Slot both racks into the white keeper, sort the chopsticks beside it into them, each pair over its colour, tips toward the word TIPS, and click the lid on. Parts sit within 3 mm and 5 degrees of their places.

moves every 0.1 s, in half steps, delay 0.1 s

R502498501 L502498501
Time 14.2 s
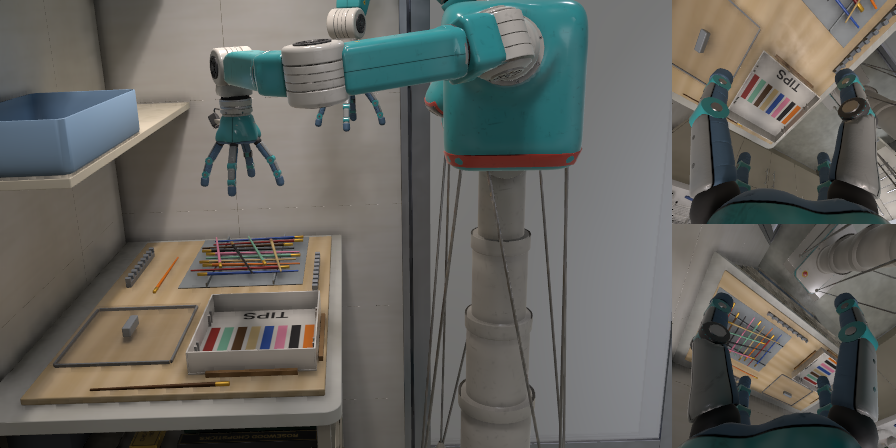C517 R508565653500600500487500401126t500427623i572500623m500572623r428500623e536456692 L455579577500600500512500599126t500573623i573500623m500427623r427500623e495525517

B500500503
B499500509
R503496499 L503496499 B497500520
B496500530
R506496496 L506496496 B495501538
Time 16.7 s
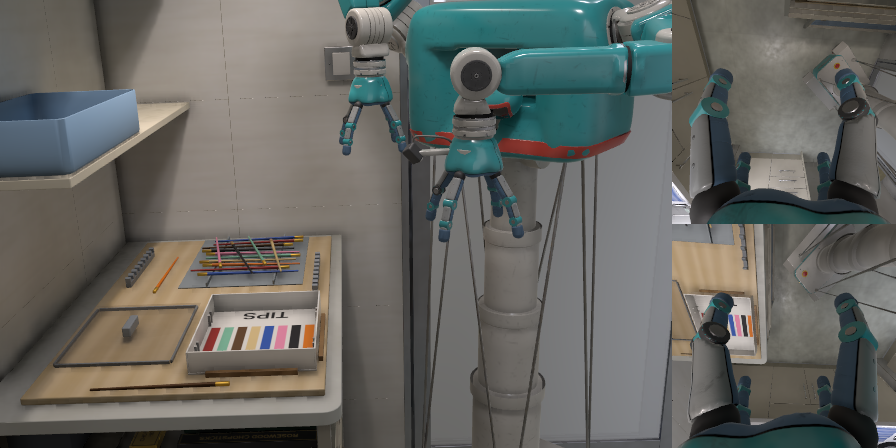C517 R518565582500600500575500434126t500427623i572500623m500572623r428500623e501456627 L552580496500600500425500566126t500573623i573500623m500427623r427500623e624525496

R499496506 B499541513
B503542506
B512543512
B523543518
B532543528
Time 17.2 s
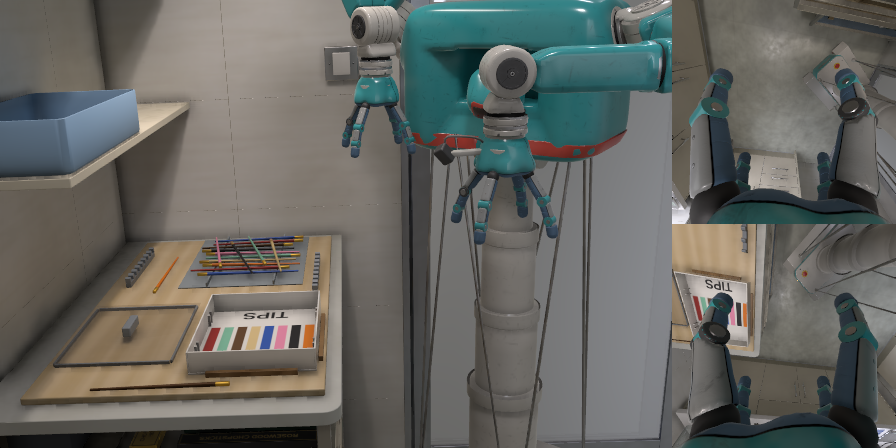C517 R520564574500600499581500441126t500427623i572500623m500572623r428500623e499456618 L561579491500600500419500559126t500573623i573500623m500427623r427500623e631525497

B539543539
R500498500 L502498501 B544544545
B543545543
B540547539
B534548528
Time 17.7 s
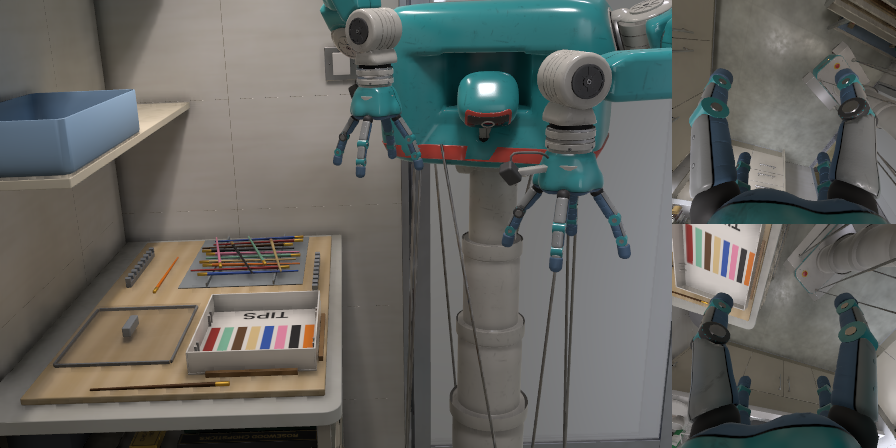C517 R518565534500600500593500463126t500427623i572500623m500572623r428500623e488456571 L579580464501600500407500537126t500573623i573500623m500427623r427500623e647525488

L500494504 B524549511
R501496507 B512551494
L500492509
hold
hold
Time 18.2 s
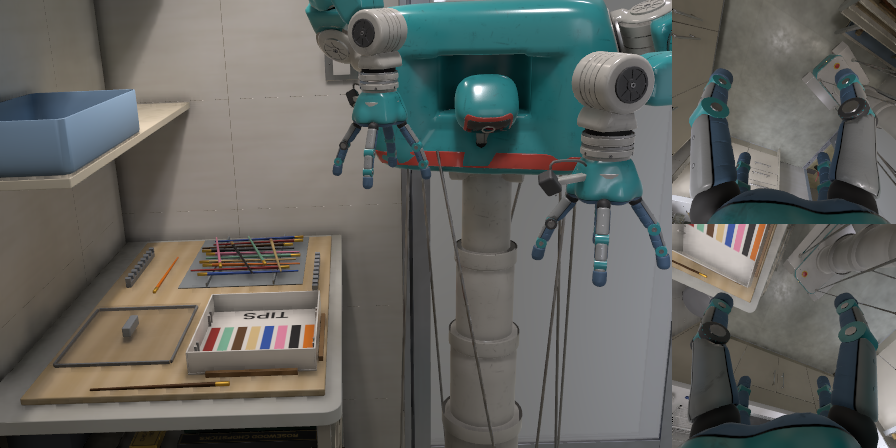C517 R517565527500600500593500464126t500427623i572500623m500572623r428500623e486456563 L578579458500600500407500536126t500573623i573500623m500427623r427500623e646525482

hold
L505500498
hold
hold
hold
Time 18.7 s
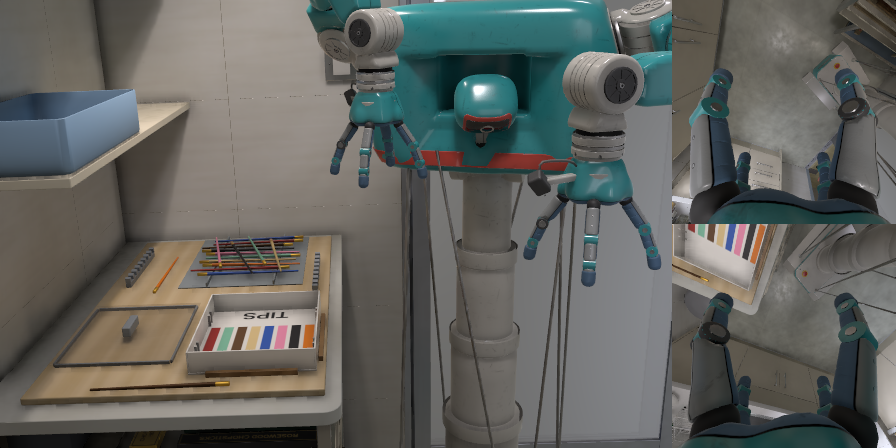C517 R517565526500600500594500465126t500427623i572500623m500572623r428500623e486456562 L580579458501600500406500534126t500573623i573500623m500427623r427500623e647525483

hold
B500500500
R501498503
R500500504500498500500
R507504505503494499500 L507498503500498500500
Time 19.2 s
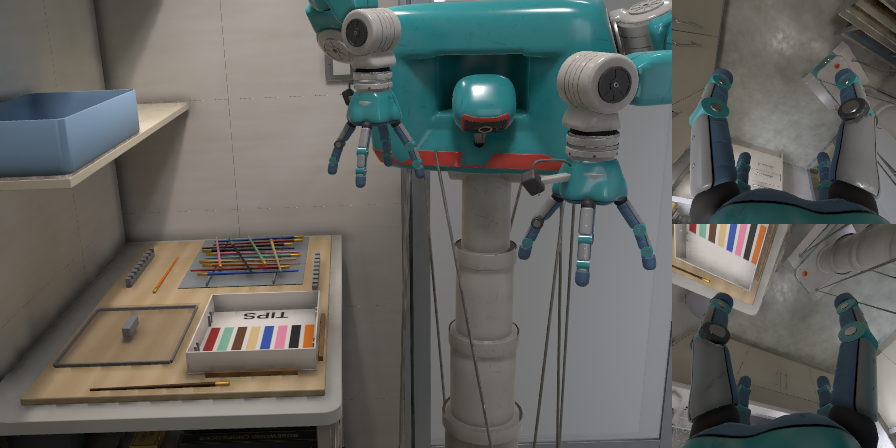C517 R516565525501600500594499466126t500427623i572500623m500572623r428500623e486456561 L579580456501600501406501534126t500573623i573500623m500427623r427500623e647525482

R514508513505488498500
R512512518507486499500e487520484 L503494503
R509518519508486497500e482524481 L494498498500502500500
R511520520509482495500e480526480 L494498498
R516522524509478495500e479532478 L497498501
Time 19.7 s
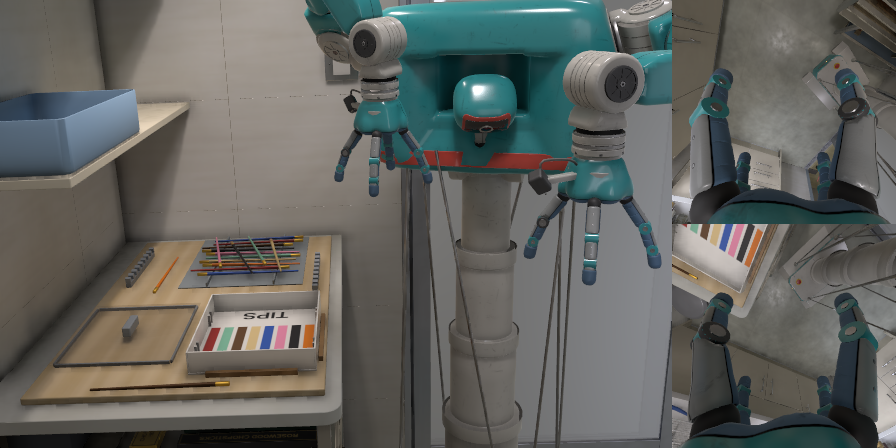C517 R520569529502600506597499477126t500427623i572500623m500572623r428500623e484460558 L580579458501600500406500534126t500573623i573500623m500427623r427500623e647525483

R520524530511474494500e478538475
R522524534512472492500e474544474
R523526532511468490500e473550473
R525526533510466487500e470556474
R527524533510466487500e467560475
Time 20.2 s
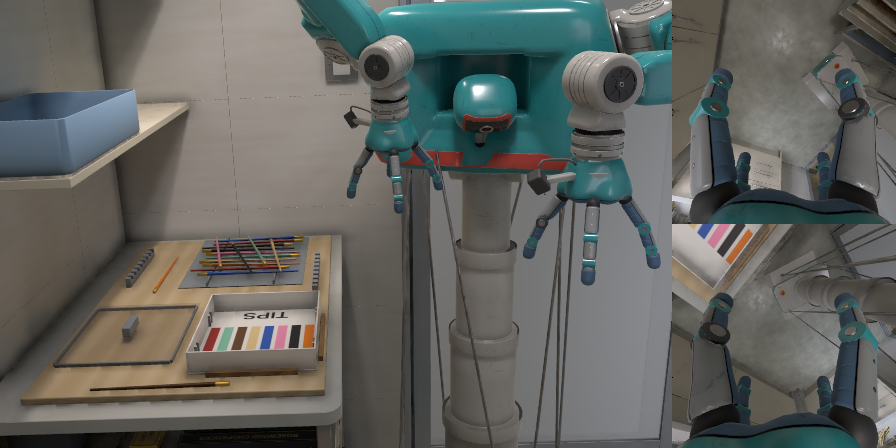C517 R525576538506598517600493503126t500427623i572500623m500572623r428500623e477471552 L580579458501600500406500534126t500573623i573500623m500427623r427500623e647525483

R529522534509464484500e466566477
R529522534506462481500e466572479
R530520532504462480500e464578482
R529518530502464479500e466580488
R529516528500464476500e466588494
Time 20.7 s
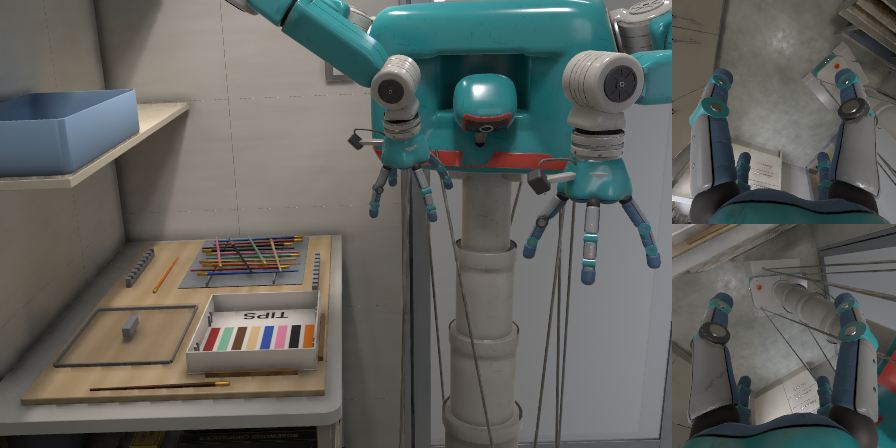C517 R534583547515595527589475539126t500427623i572500623m500572623r428500623e467493545 L580579458501600500406500534126t500573623i573500623m500427623r427500623e647525483

R529514523496464474500e463594499
R527512518494466473500e463598506
R527510514491470474500e469598511
R524510510490474474500e467600521 Le502504501
R519508506487476475500e466600529
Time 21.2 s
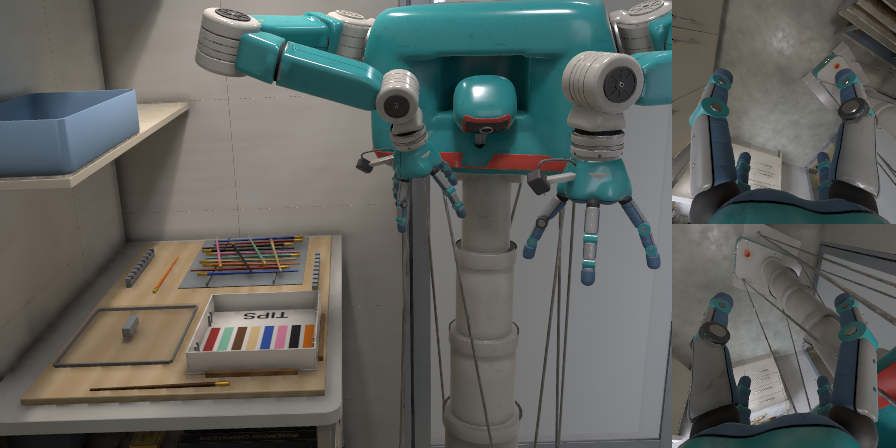C517 R541588551529591528565459565126t500427623i572500623m500572623r428500623e457520547 L580579458501600501406500534126t500573623i573500623m500427623r427500623e647526483

R513506499483480475500e471598537
R509508495482484477500e474600545
R502508490480488480500e478596551
R494510489479492482500e483590558
R488512486478494486500e485588565
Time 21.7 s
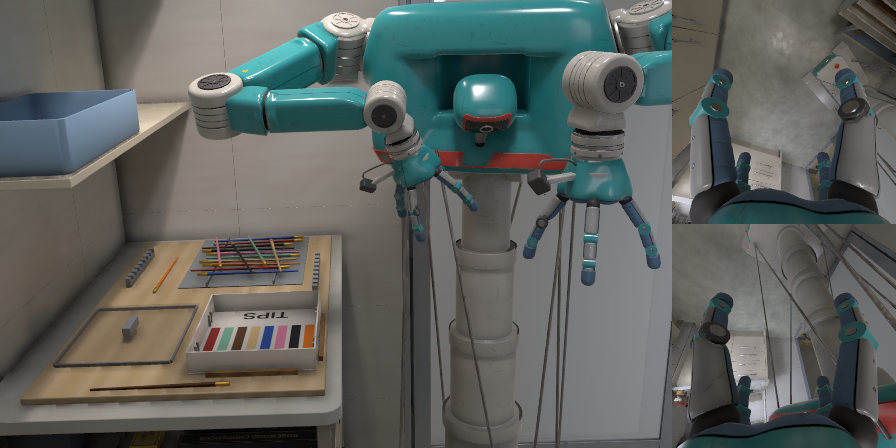C517 R543590549543588518546461580126t500427623i572500623m500572623r428500623e450545560 L580579458501600500406500534126t500573623i573500623m500427623r427500623e647526483

R480516485478498490500e489584571
R471518485479502493500e491578577
R462522486480506496500e495572583
R454524491482508501500e498564586
R446526494484510506500e501556588
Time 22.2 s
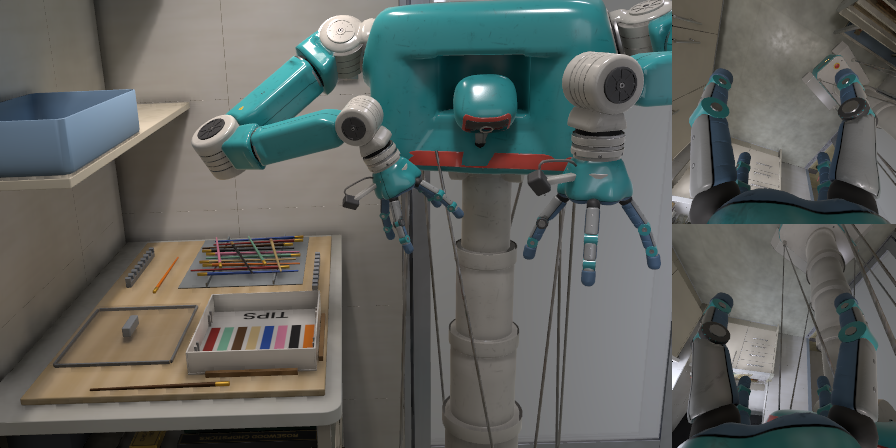C517 R535596545548588502546473585126t500427623i572500623m500572623r428500623e449563577 L580579458501600501406500534126t500573623i573500623m500427623r427500623e647526483

R441530501487510510500e506550587
R439532506489510510500e508544588
R434532513492512514500e509536589
R428532519495512515500e511528585
R427532527498512519500e512522584
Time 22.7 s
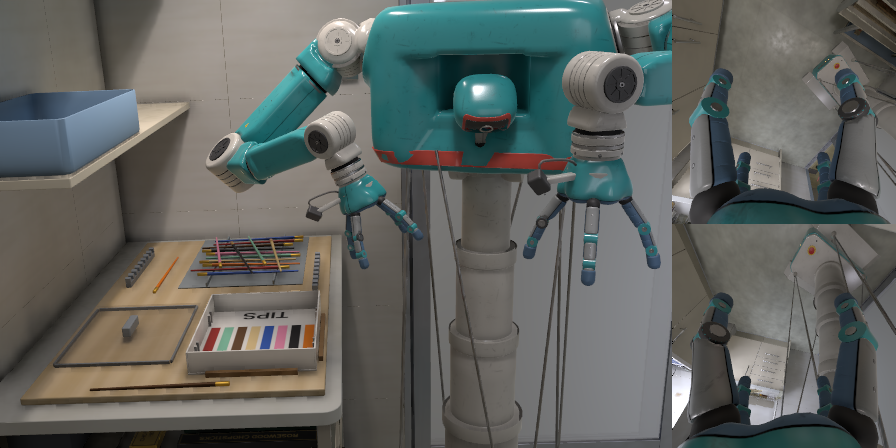C517 R515606547537592489557487581126t500427623i572500623m500572623r428500623e451577605 L580579458501600500406500534126t500573623i573500623m500427623r427500623e647526483

R429532533500512520500e515518581
R431528538503510519500e515512576
R434526541503508519500e515506572
R437522545505508519500e514502567
R441518546507508518500e516500559
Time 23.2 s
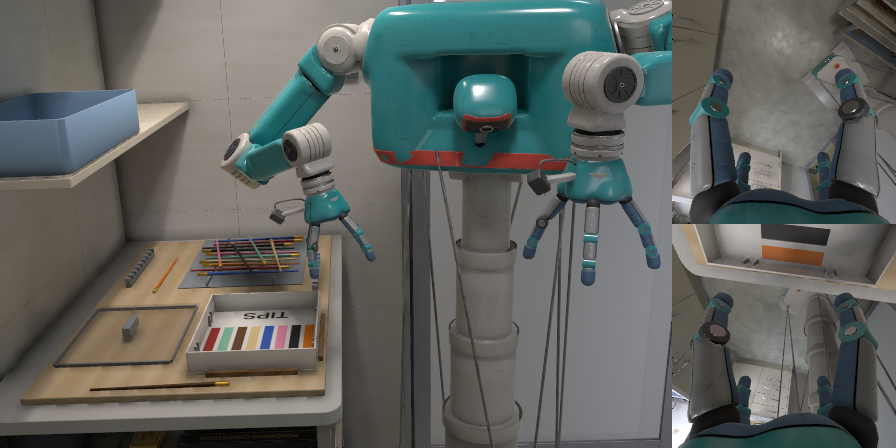C517 R498613556521597488565495576126t500427623i572500623m500572623r428500623e454579623 L580579458501600500406500534126t500573623i573500623m500427623r427500623e647526483

R445516546508508517500e516498555
R452514545509506515500e513496549
R458510543509506515500e512494542
R464508539508504512500e510494537
R470506535506504511500e510494533
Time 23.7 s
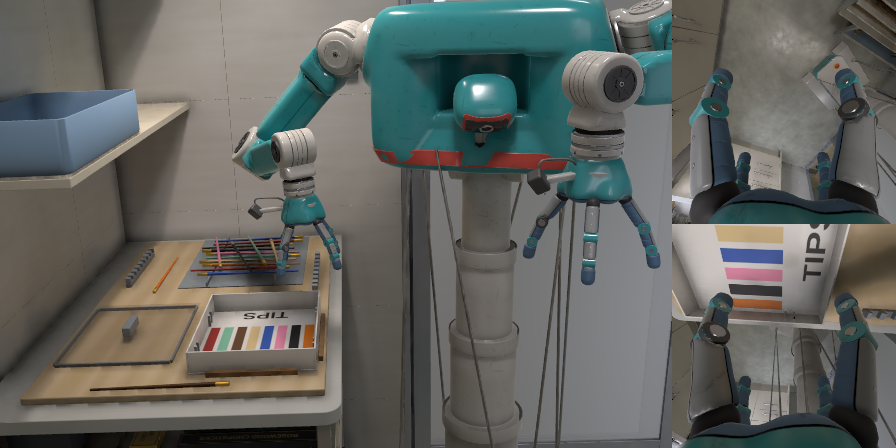C517 R484618569507600496570499572126t500427623i572500623m500572623r428500623e457578637 L580579458501600500406500534126t500573623i573500623m500427623r427500623e647525483

R475502528505502509500e507496525
R482500523506502507500e505496518
R488500517505502504500e503496512
R494500508e503498508
hold
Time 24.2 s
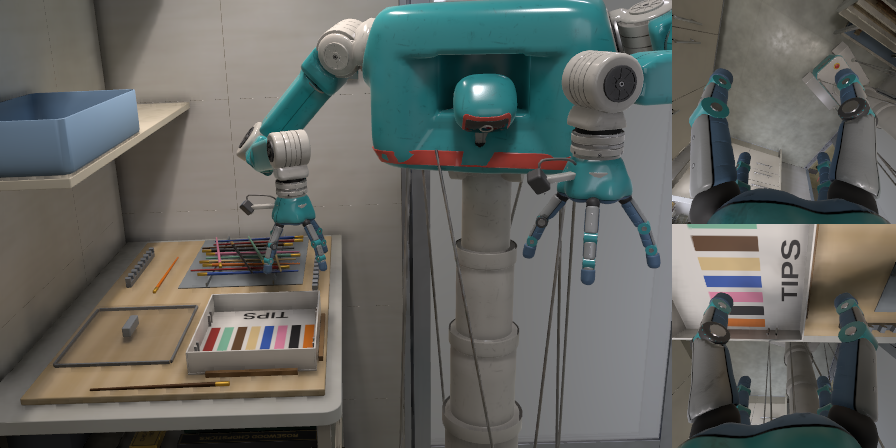C517 R478619575500600500571499570126t500427623i572500623m500572623r428500623e459577644 L580579458501600500406500534126t500573623i573500623m500427623r427500623e647526483

hold
hold
hold
R501496503
R501494503
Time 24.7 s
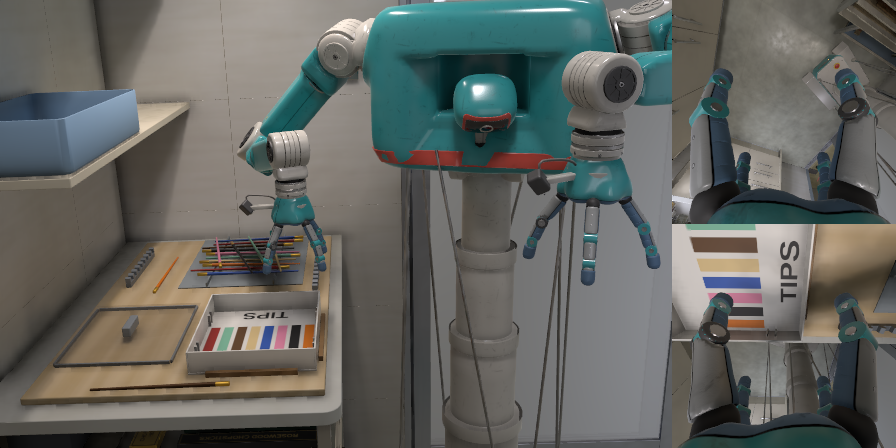C517 R478619575500600500571499570126t500427623i572500623m500572623r428500623e459577644 L580579458501600500406500534126t500573623i573500623m500427623r427500623e647526483

hold
hold
R500498500 L502498501
hold
R502500505t500508500i492500500m500492500r508500500
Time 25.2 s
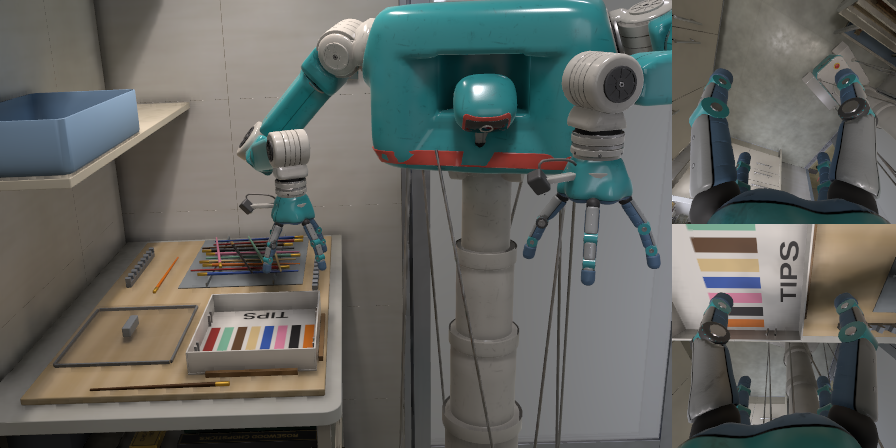C517 R478618575500600500571500570126t500427623i572500623m500572623r428500623e459577644 L580579458501600500406500534126t500573623i573500623m500427623r427500623e647526483

R503506514t500512500i488500500m500488500r512500500e496488514
R506518535499500502500t500511500i489500500m500489500r511500500e490468537
R513534566t500509499i490500499m500490499r510500499e504456571
R518548595t500506500i490500500m500490500r510500500e525448598
R522552610t500505500i489500500m500489500r511500500
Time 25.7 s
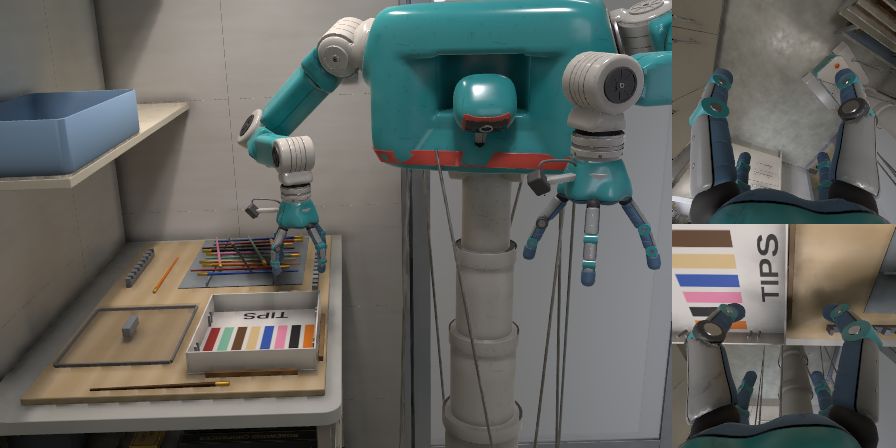C517 R480626589500600500571500570101t500443623i556500623m500556623r444500623e461568658 L580580458501600500406500534126t500573623i573500623m500427623r427500623e647526483

R522550614t500505500i488500500m500488500r512500500
R522548616t500506500i489500500m500489500r511500500
R520536611t500508500i489500500m500489500r511500500
R519518602t500508500i488500500m500488500r512500500
R514506578t500509500i488500500m500488500r512500500
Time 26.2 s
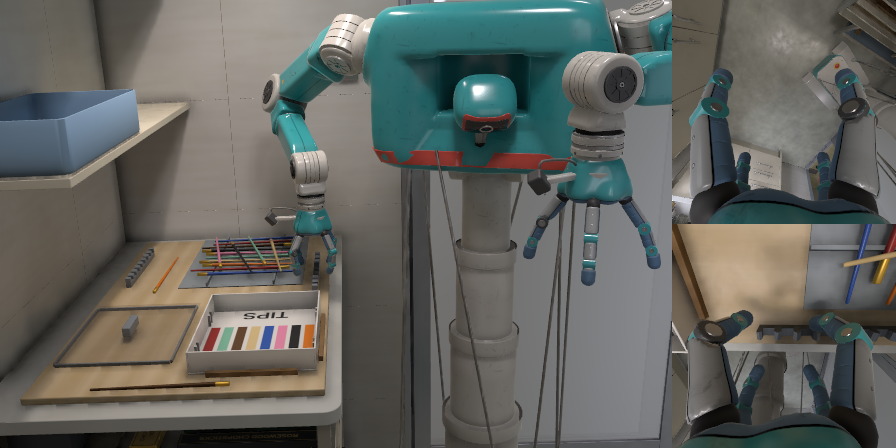C517 R486637616500600500571500571078t500451623i542500623m500542623r458500623e471553678 L580579458501600500406500534126t500573623i573500623m500427623r427500623e647526483

R508500547t500508500i488500500m500488500r512500500
R504498521t500511500i487500500m500487500r513500500
Rt500512500i494500500m500494500r506500500
R499498502500502500500t500512500i494500500m500494500r506500500
Rt500510499i498500499m500498499r502500499
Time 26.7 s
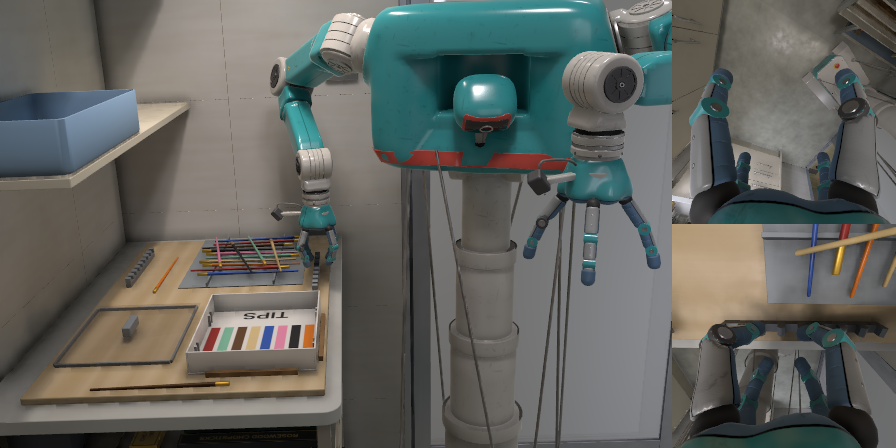C517 R487637626499600500571500571048t500466623i527500624m500527624r473500624e475543684 L580579458501600500406500534126t500573623i573500623m500427623r427500623e647526483

Rt500507497i486500495m500486495r514500495
Rt500504500i499500500m500499500r501500500
R497498501t500506498i491500497m500491497r509500497
R492498508500502500500t500515495i482500491m500482491r518500491
R488504512t500500501i501500500m500501500r499500500e493488501
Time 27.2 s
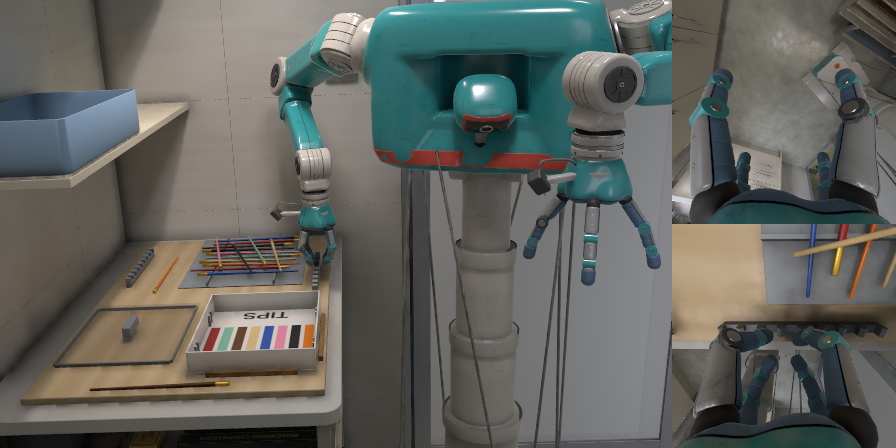C517 R486637626500600500572500570022t500480621i515500620m500515620r485500620e475542684 L580579458501600500406500534126t500573623i573500623m500427623r427500623e647526483

R486510512500504500500i509500503m500509503r491500503e494494499
R490520509i514500506m500514506r486500506e497506497
R497530503
R500532500
R502524501
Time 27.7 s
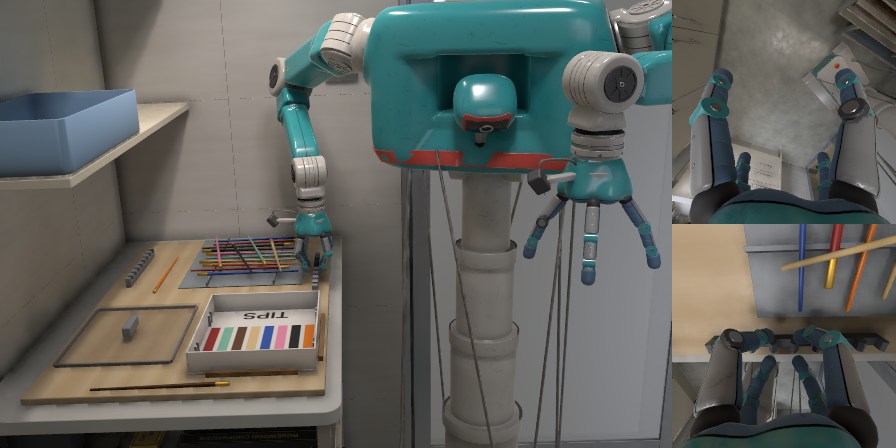C517 R484644628500600500573500569035t500476623i523500623m500523623r477500623e475545684 L580579458501600500406500534126t500573623i573500623m500427623r427500623e647526483

R502514501t500505500i495500500m500495500r505500500
R500506500
Rt500505500i495500500m500495500r505500500
R499496502t500505500i495500500m500495500r505500500
Rt500505500i495500500m500495500r505500500
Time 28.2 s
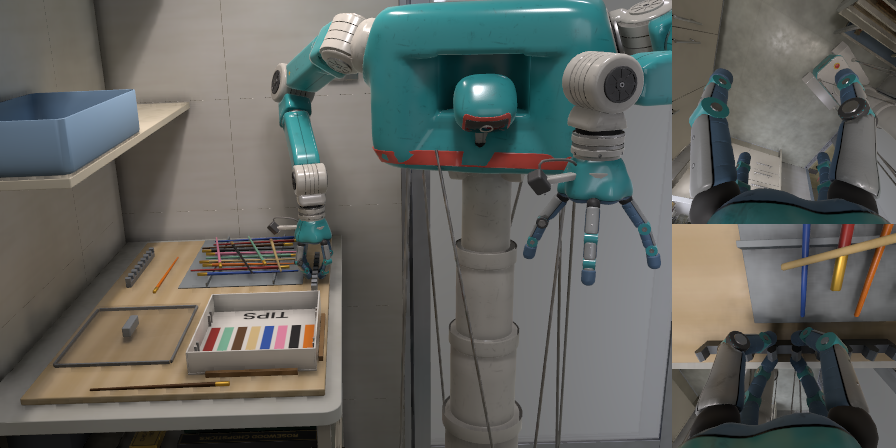C517 R484646628500600500573500569024t500481623i519500623m500519623r481500623e476546683 L580579458501600500406500534126t500573623i573500623m500427623r427500623e647526483

Rt500505500i495500500m500495500r505500500
Rt500505500i494500500m500494500r506500500
Rt500505497i492500496m500493496r508500496
Rt500512493i481500489m500481489r519500489
R500494500t500520487i471500479m500471479r529500479
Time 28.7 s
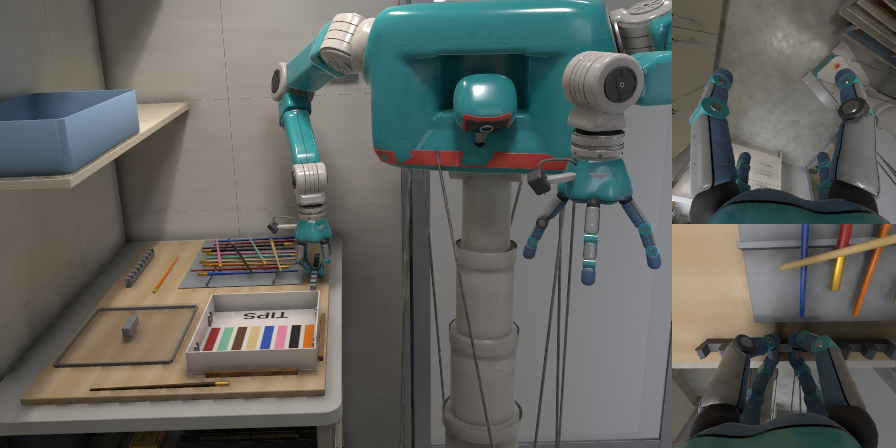C517 R484645628500600500573500569016t500485623i515500623m500515623r485500623e476546683 L580579458501600500406500534126t500573623i573500623m500427623r427500623e647526483

R501482498t500520486i471500478m500471478r529500478
R497462486500492500500t500519487i472500479m500472479r528500479
R493442462500480500500t500519488
R485440435500466500500r528500480e429496458
R480452411500454500500e414520432
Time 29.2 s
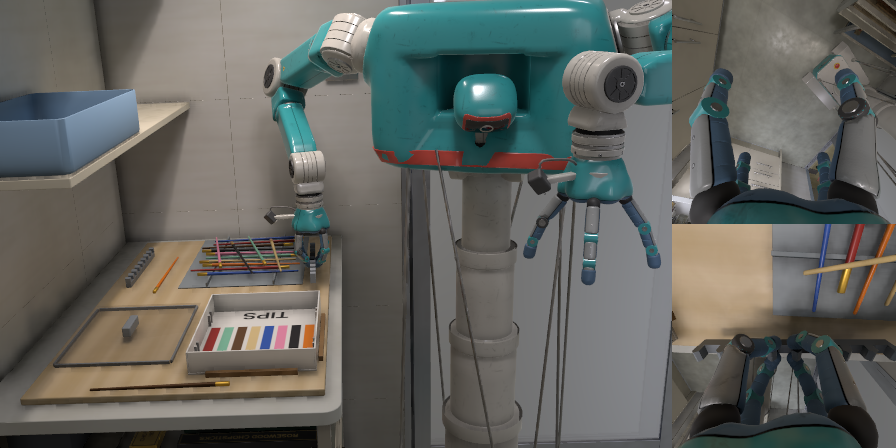C517 R482635620499600500562500578014t500487622i514500622m500514622r486500622e467543679 L580579458500600500406500534126t500573623i573500623m500427623r427500623e647526483

R475470396500448500500 L500498500
R476486389500444500500
R476496389500442500500
R474498389500442500500
R472498388499444502500
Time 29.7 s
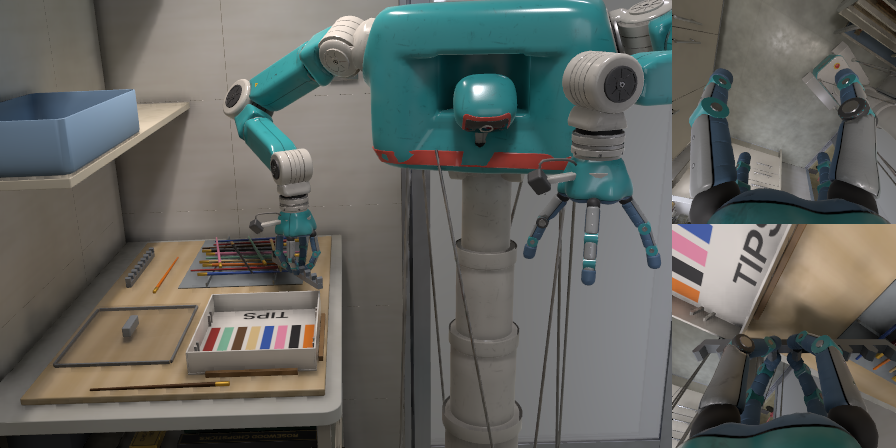C517 R476632593500600500520500598014t500487622i514500622m500514622r486500622e451554659 L580579458500600500406500534126t500573623i573500623m500427623r427500623e647526483

R474496389497444501500
R475496387498444499500
R473496386500444500500
R474496389499444502500
R475496387497442501500
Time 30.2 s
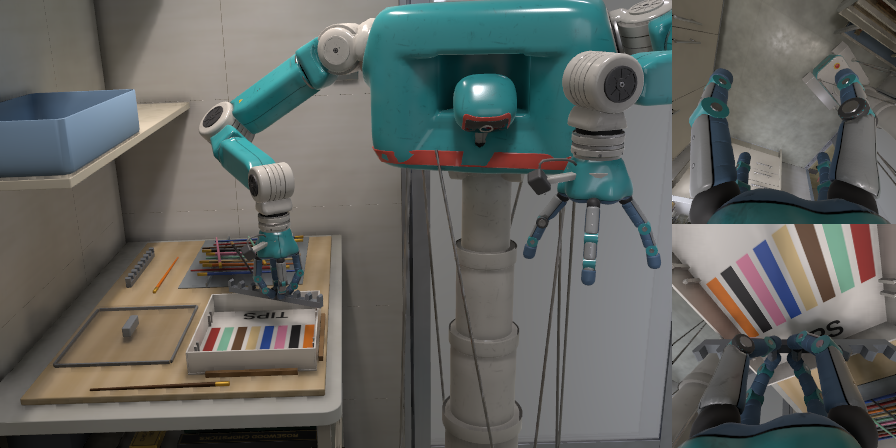C517 R468632559500600500463499593014t500487622i514500622m500514622r486500622e441564624 L580579458501600500406500534126t500573623i573500623m500427623r427500623e647526483

R476496394497446501500
R479496404499452502500
R483496427499462502500
R490496458500478500500
R496498483498490499500
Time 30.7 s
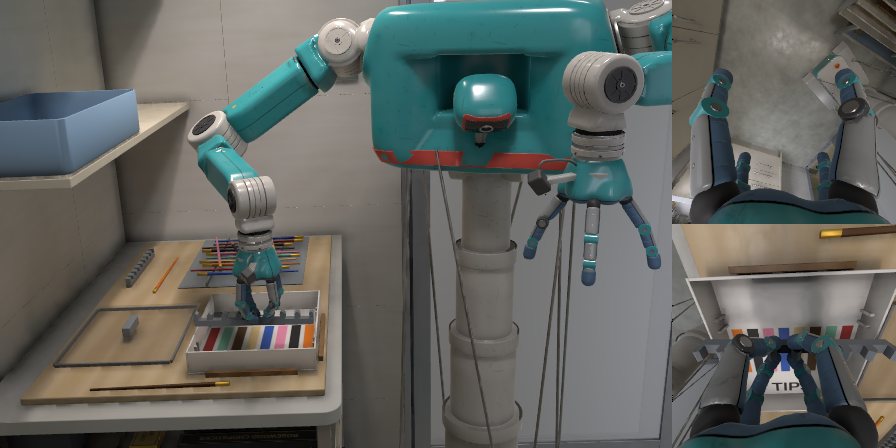C517 R463631537500600500431499573014t500487622i514500622m500514622r486500622e441565604 L580579458501600500406500534126t500573623i573500623m500427623r427500623e647526483

hold
R500496500
hold
hold
R499500502
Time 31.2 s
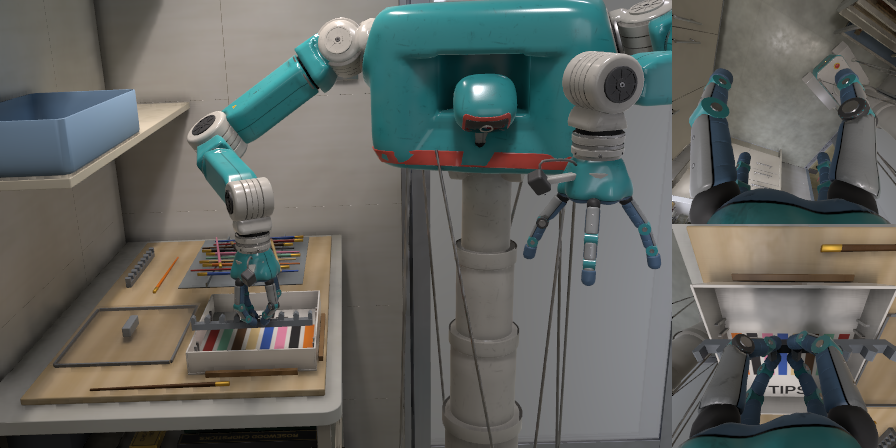C517 R463631536500600500430500571014t500487622i514500622m500514622r486500622e441565604 L580579458501600500406500534126t500573623i573500623m500427623r427500623e647526483

R502502501502500501500
R503504499
R503506499504500502500t500518489i471501479m500471479
R503506499
R503504499502500501500
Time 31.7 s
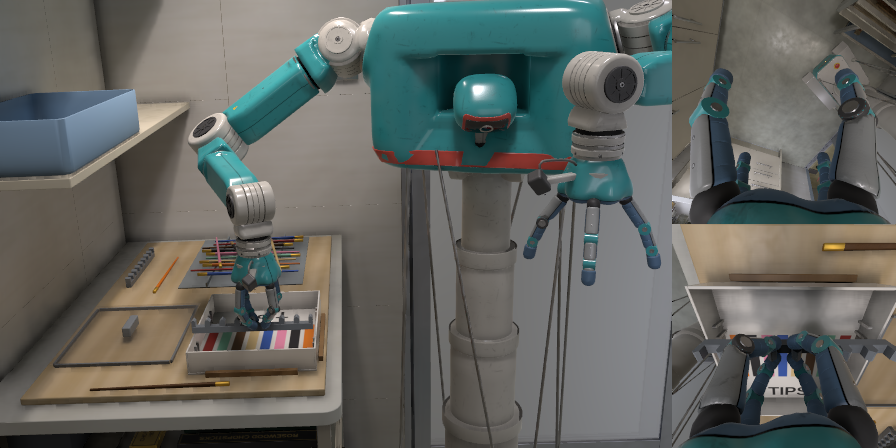C517 R463633536499600502430498571014t500487622i514500622m500514622r486500622e442565602 L580579458501600500406500534126t500573623i573500623m500427623r427500623e647526483

R502506501
R502508501
R502508501
R501508503
R501508503
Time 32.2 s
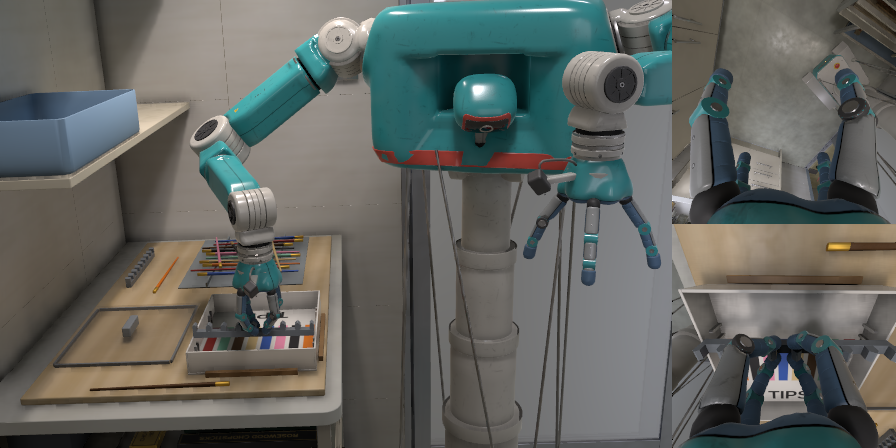C517 R463635535499600502430497571014t500487622i514500622m500514622r486500622e443566601 L580579458501600500406500534126t500573623i573500623m500427623r427500623e647526483

R499510502
R500510500
R502510501
R502510501
R499510502
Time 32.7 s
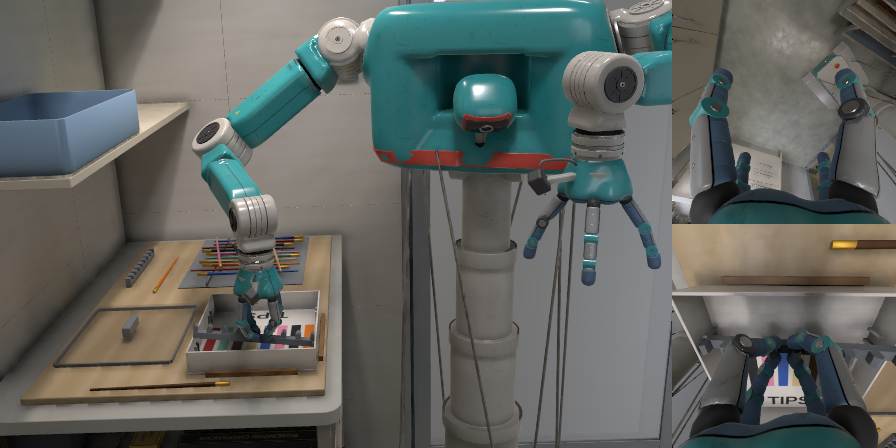C517 R463639535498600502430497571014t500486622i514500622m500514622r486500622e444568601 L580579458501600500406500534126t500573623i573500623m500427623r427500623e647526483

R499510502
R501510503
R501510503
R499496502
hold
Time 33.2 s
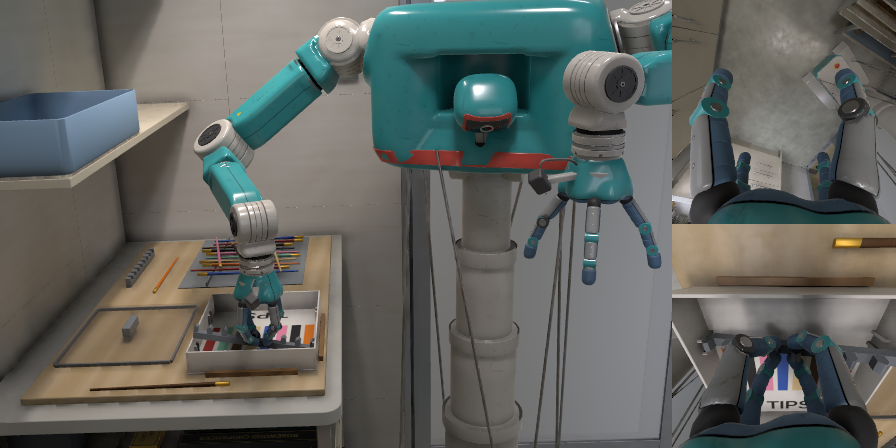C517 R463640535498600502430497571014t500486622i514500622m500514622r486500622e444568601 L580579458500600500406500534126t500573623i573500623m500427623r427500623e647526483

R500498500
hold
hold
hold
R500492500
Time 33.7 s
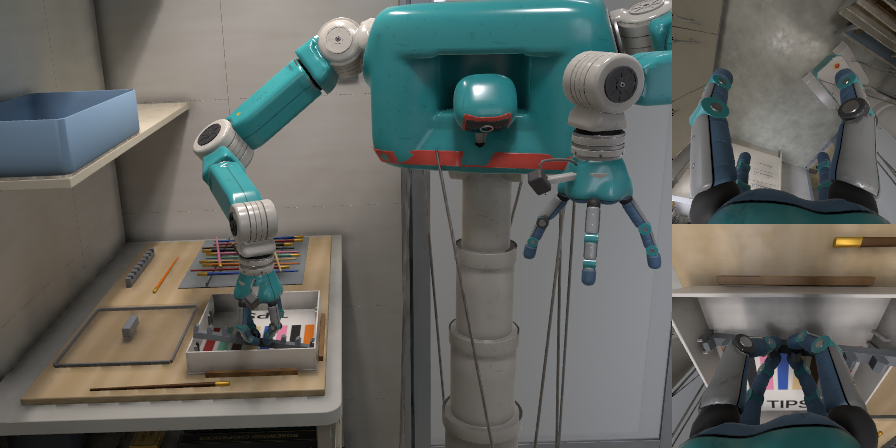C517 R463640535498600502430497571014t500486622i514500622m500514622r486500622e444568601 L580579458501600500406500534126t500573623i573500623m500427623r427500623e647526483

R500484500
R499472502
R501464503
R499468502
R500478500
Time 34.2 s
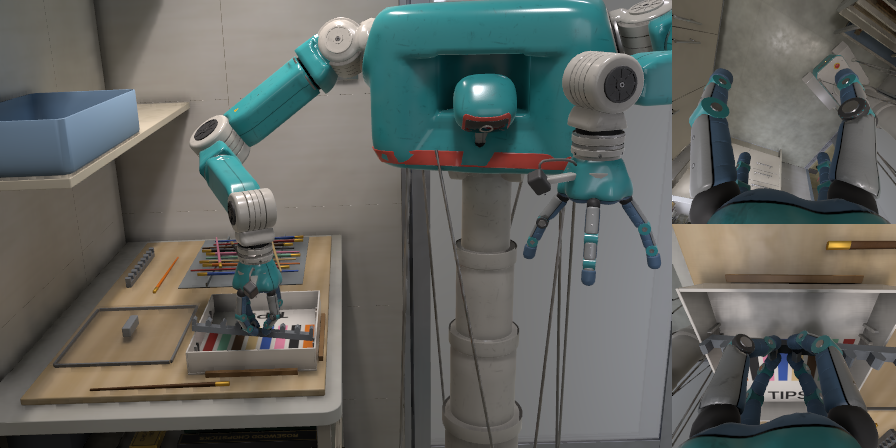C517 R463634535499600502430498571014t500487622i514500622m500514622r486500622e442566601 L580579458501600500406500534126t500573623i573500623m500427623r427500623e647526483

hold
hold
R501496503
hold
hold
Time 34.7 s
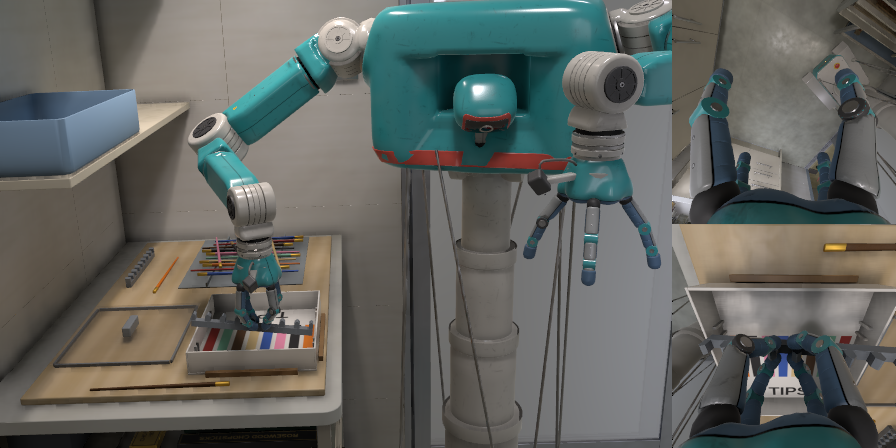C517 R463633535499600502430498571014t500487622i514500622m500514622r486500622e442565602 L580579458501600500406500534126t500573623i573500623m500427623r427500623e647526483

R500498500502500496500
R500498500501500494500
R500496500500500489500
R501496503499500487500
R501498503499500487500
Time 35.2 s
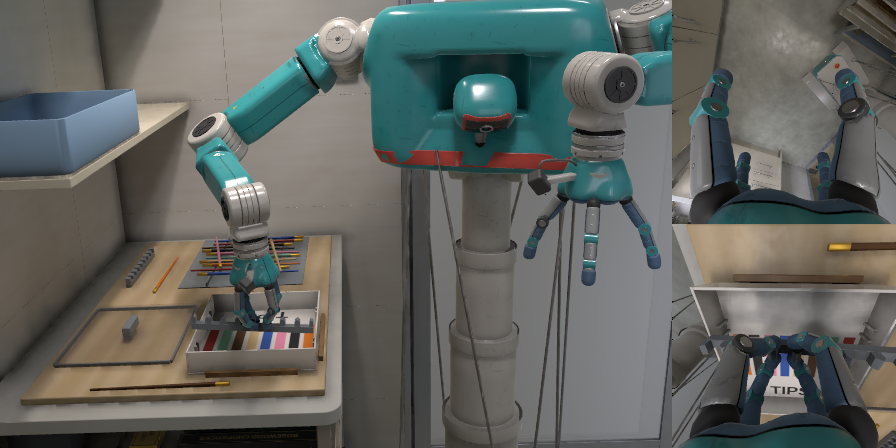C517 R463633535506600503430503571014t500487622i514500622m500514622r486500622e441565602 L580579458501600500406500534126t500573623i573500623m500427623r427500623e647526483

R501498503500500489500
R501498503501500494500
R501500503
hold
hold
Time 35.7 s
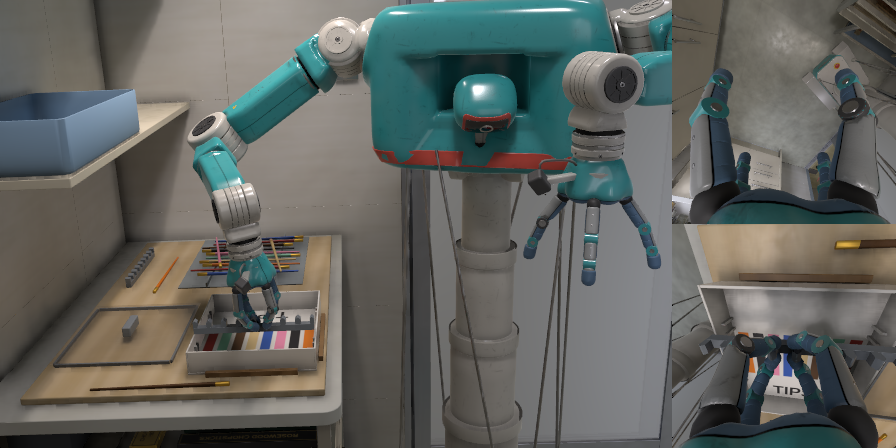C517 R464633536512599503430506571014t500487622i514500622m500514622r486500622e441565603 L580579458501600500406500534126t500573623i573500623m500427623r427500623e647526483

hold
R500498500
R502502501
R502506501
R502508501
